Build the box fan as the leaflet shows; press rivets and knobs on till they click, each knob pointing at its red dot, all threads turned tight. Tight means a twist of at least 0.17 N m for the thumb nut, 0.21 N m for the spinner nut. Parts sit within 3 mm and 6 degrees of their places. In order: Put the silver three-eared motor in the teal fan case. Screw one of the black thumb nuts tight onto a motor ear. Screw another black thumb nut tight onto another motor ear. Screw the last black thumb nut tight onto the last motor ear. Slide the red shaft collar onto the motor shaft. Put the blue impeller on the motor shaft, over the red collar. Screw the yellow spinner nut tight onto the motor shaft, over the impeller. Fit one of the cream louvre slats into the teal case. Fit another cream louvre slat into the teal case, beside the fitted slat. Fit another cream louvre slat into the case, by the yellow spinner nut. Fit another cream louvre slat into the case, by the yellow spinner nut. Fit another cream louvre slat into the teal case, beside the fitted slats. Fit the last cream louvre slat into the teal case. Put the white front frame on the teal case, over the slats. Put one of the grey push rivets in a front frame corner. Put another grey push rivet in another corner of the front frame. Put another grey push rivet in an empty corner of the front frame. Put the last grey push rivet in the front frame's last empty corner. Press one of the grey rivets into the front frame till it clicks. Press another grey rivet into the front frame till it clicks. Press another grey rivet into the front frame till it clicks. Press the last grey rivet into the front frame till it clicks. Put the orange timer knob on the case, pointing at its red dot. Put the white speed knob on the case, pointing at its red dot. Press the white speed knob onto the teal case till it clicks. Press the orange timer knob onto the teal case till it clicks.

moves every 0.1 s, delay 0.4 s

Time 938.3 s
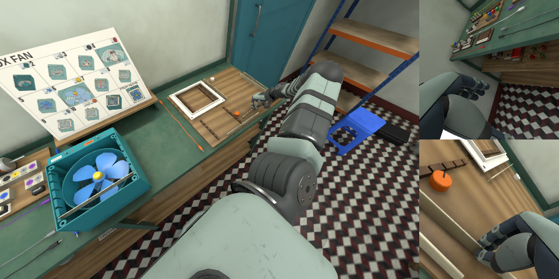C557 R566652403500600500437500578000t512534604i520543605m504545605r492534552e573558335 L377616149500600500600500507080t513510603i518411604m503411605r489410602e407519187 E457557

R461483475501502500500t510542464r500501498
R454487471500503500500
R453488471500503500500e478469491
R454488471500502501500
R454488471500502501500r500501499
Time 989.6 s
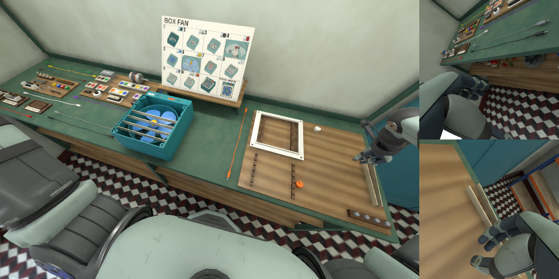C557 R656636311480598502597520488016t513525604i520554605m505554606r492534555e614551261 L362617287500600500562500421080t513510603i518411604m503411605r489410602e410519283 E513557

R516515496501504500500
R506514498
hold
hold
R499499499
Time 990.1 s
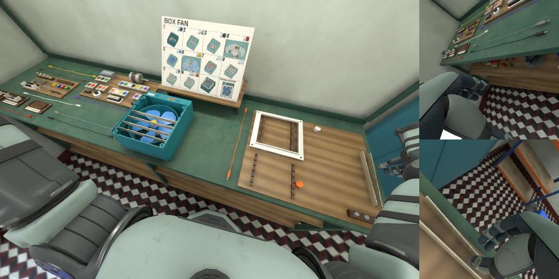C557 R680641303477597508591524465016t513525604i520554605m505554606r492534555e611570271 L362617287500600500562500421080t513510603i518411604m503411605r489410602e410519283 E513557

hold
hold
R498500498
hold
hold
hold
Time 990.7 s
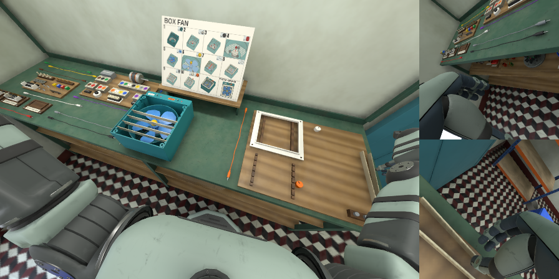C557 R682645303478597509590524464016t513525604i520554605m505554606r492534555e611576272 L362617287500600500562500422080t513510603i518411604m503411605r489410602e410519283 E513557

R499505496500501500500
R498512494500502499500
R498516495
R499515497
R499509499
